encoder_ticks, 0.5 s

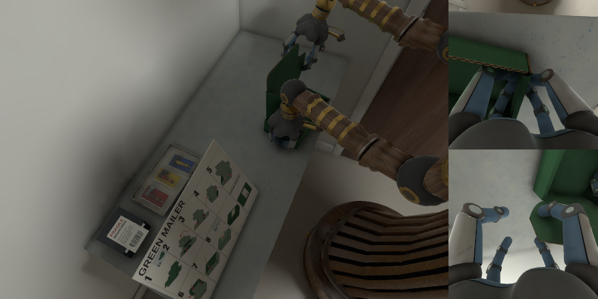R joints 3 23 0 73 17 -89 -64, 742 -198 143, 12 28 -95, 45 84 31, 87, tips 0 -53 179, 56 -1 179, 0 53 179, -54 0 179. L joints -59 12 51 77 -9 -84 -16, 572 82 15, 0 0 -100, -90 43 0, 9, tips 0 7 175, 19 -6 170, 10 -22 170, -7 -5 174. Torso joints 654. Base. Camera 274 614 972, 40 -31 -86, -70 -71 -7
2085,2306,2047,2877,2239,1034,1316,87,0,-53,179,56,-1,179,0,53,179,-54,0,179,1377,2184,2628,2921,1941,1088,1870,9,0,7,175,19,-6,170,10,-22,170,-7,-5,174,654,0,0,2048

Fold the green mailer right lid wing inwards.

2071,2366,2039,2781,2236,1070,1325,87,0,-53,179,51,1,178,0,54,179,-54,0,179,1378,2184,2628,2914,1936,1093,1872,0,0,-12,162,4,0,161,0,-7,162,22,0,152,654,0,0,2048
